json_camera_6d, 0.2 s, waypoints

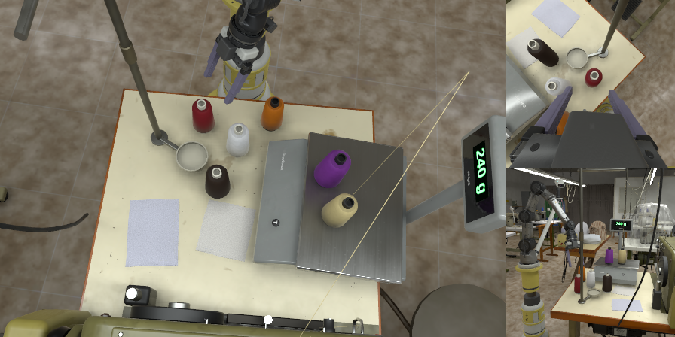R -76 -187 967, -38 54 75, -58 -77 26, 71. Camera 1013, 5 -35 -94
{"arm": {"position": [-0.076, -0.187, 0.967], "rotation": [-0.719, 0.336, -0.609, -0.579, -0.774, 0.257], "gripper": 0.071}}

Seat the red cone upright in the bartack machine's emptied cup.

{"arm": {"position": [-0.090, -0.183, 0.981], "rotation": [-0.722, 0.325, -0.610, -0.569, -0.781, 0.258], "gripper": 0.071}}
